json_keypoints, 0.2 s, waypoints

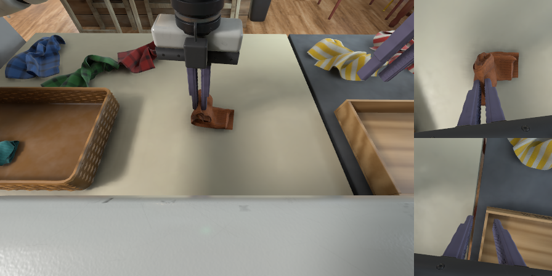R 427 -355 916, 0 7 -100, -1 -100 -7, 39. L 397 16 858, -1 2 -100, -8 -100 -2, 8. Base. Head 0 60. Camera 137 0 1145, 50 0 -87, 0 -100 0
{"right": {"points": [427.0, -363.5, 1035.7, 427.1, -325.8, 918.0, 426.6, -384.5, 913.9]}, "left": {"points": [398.2, 13.6, 977.9, 395.7, 2.2, 857.6, 397.8, 30.3, 858.2]}, "base": [0.0, 0.0, 0.000], "head": [0.000, 1.046]}

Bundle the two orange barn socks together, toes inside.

{"right": {"points": [427.0, -363.7, 1035.6, 427.1, -325.8, 918.0, 426.6, -384.5, 913.8]}, "left": {"points": [396.8, -11.8, 978.2, 397.0, -11.4, 857.5, 396.2, 13.9, 860.3]}, "base": [-0.1, 0.0, 0.000]}
